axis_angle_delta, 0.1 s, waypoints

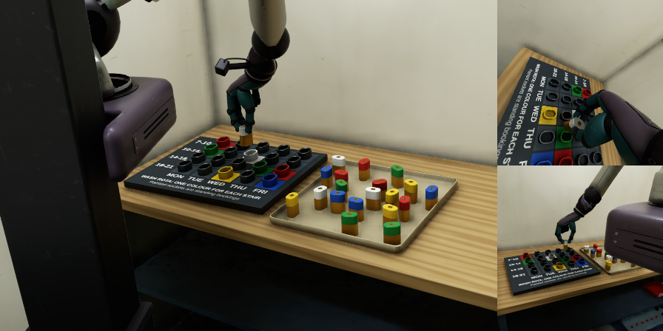R 520 -118 137, 0 0 -100, 72 69 0, 15, tips 15 31 124, 24 61 125, 6 62 125, -10 43 56, -22 42 51. Camera -842 -457 629, 90 22 -39, 20 -98 -9

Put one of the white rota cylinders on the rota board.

position: 0.7 4.4 0.1; rotation: 0.00 0.01 1.00 7.5; gripper: 0.0; thumb: 0.1 1.0 -0.3; index: -0.1 -0.7 -0.2; middle: 0.0 -0.5 -0.2; ring: 0.0 0.0 0.0; little: 0.1 -0.1 0.1
